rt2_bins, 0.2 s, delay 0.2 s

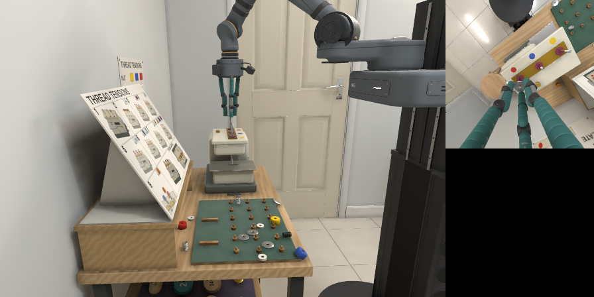R 510 -276 250, 0 0 -100, -10 99 0, 26. Base. Camera 561 832 413, -2 -96 -26, -100 2 -2

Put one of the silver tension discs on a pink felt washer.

0 128 128 125 128 128 103 222 128 128 128
